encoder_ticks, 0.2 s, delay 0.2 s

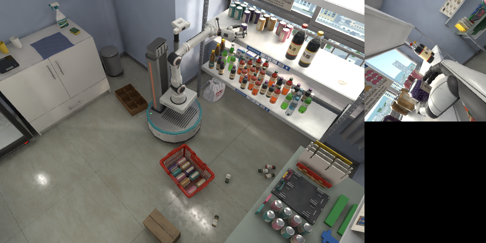R joints -73 -13 94 -94 55 153, 399 518 1149, 44 90 -2, 90 -44 -2, 73, tips 22 21 177, 34 115 178, 9 116 178, -14 59 81, -32 59 74. Torso joints 96. Base. Camera 971 -1351 2333, -32 50 -81, 84 54 1
1219,1904,3118,977,2670,3785,73,22,21,177,34,115,178,9,116,178,-14,59,81,-32,59,74,96,0,0,2048

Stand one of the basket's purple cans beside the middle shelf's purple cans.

1234,1835,3169,1043,2631,3726,72,22,22,177,34,112,178,9,114,178,-14,57,94,-30,56,85,96,0,0,2048
